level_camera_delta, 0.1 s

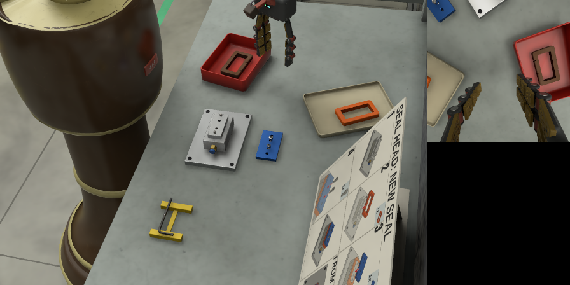R 77 996 1261, 0 100 1, -72 0 70, 67. Camera 1945, -6 72 69, 100 8 0

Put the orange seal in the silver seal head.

R543499467499515500496
